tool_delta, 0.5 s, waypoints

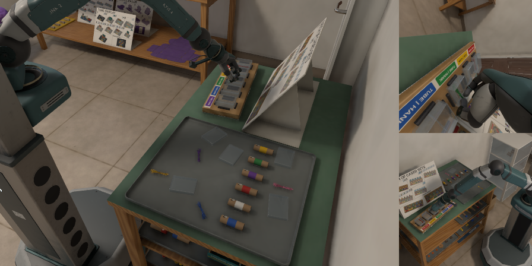R 148 642 994, 53 77 -36, 42 13 90, 2, tips 17 34 107, 18 57 108, 7 45 66. Base. Camera 694, 0 68 73, 100 0 0

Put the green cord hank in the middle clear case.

R500497498500499499508t500494501i499506499m500500500 B500500501
